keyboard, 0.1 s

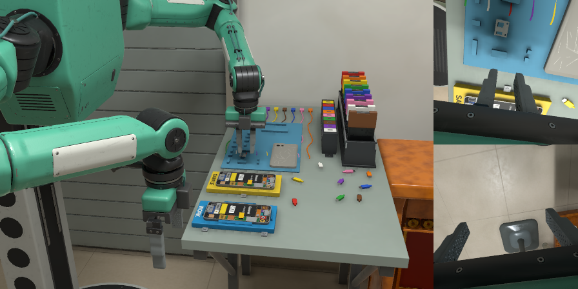R -101 517 733, 0 100 0, 18 0 98, 110. L 67 604 1298, 0 100 0, 99 0 -16, 24. Base. Camera 666, -1 41 91, 100 3 0

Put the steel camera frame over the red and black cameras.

L> a2 f6 w17
